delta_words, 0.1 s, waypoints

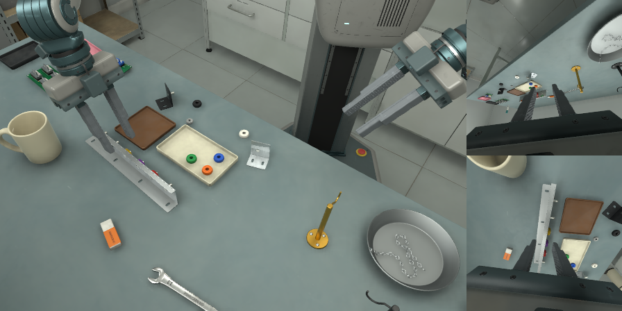R -239 529 497, 22 97 -14, 66 -4 75, 43. L 234 456 478, -69 71 -13, 31 12 -94, 43. Camera 617, 0 76 65, 100 0 0

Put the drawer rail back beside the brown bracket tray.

R left 2 up 61 away 2 tipaway 1 L right 0 tipaway 0
